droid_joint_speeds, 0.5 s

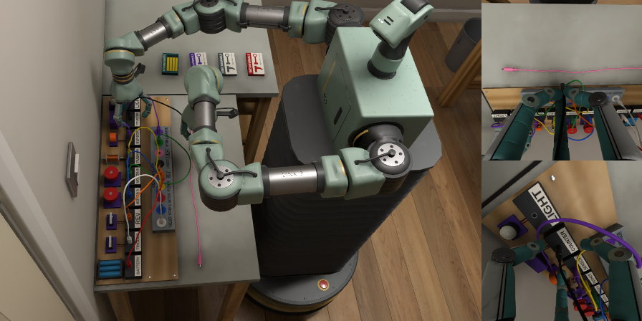R joints 80 23 -91 52 -115 95 59, 627 -197 60, -6 13 -99, -49 86 14, 64, tips 0 -38 147, 36 21 146, -35 20 147. L joints 84 7 -87 99 -137 118 172, 436 -41 149, 2 4 -100, -50 86 2, 1, tips 0 12 147, 5 -4 145, -5 -5 146. Torso joints 388. Base. Camera 534 718 1297, -16 -51 -85, -99 10 12

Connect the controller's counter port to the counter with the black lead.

[0.04, 0.02, -0.02, 0.04, -0.02, 0.02, 0.02, 0.55, 0.000, 0.000, 0.000, 0.000, 0.000, 0.000, 0.000, 0.000, 0.000, 0.00, 0.00, 0.00, 0.00, 0.00, 0.00, 0.00, 1.00, 0.000, 0.000, 0.000, 0.000, 0.000, 0.000, 0.000, 0.000, 0.000, 0.000, 0.000, 0.000, 0.000]
